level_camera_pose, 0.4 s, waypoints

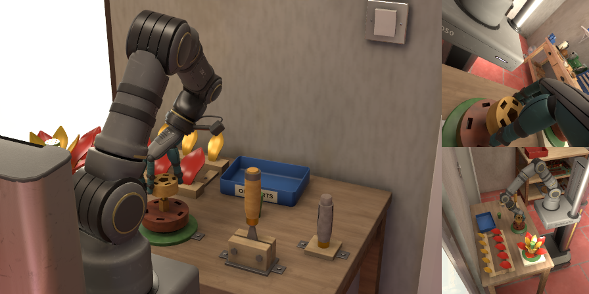R -128 682 1256, 0 100 0, -87 0 -49, 55, tips 15 1 106, 20 70 109, 4 67 107. Base. Camera 1592, -1 43 90, 100 1 0
R468670564500600500413500451055t500500500i500500500m500500500 B500500500

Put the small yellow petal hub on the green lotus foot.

R468672564499600500413500451040t500508500i500498500m500497499
